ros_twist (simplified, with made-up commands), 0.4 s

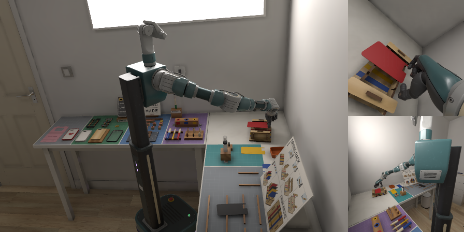R 654 -373 72, 4 -3 -100, 77 64 1, 30, tips 16 15 107, 16 78 108, 6 43 74, -10 41 66, -21 39 59. Base. Camera -796 -1478 1115, 49 74 -46, 80 -59 -11

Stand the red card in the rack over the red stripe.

twist: {linear: {x: -0.032, y: 0.041, z: 0.025}, angular: {x: -0.22, y: 0.11, z: 0.14}}
gripper: {position: 0.023}
thumb: {thumb_x: 0.001, thumb_y: 0.018, thumb_z: -0.002}
index: {index_x: 0.001, index_y: -0.015, index_z: 0.000}
middle: {middle_x: 0.000, middle_y: 0.000, middle_z: 0.000}
ring: {ring_x: 0.000, ring_y: 0.000, ring_z: 0.000}
little: {little_x: 0.000, little_y: 0.000, little_z: 0.000}
cmd_vel: {linear: {x: 0.000, y: 0.000}, angular: {z: 0.000}}
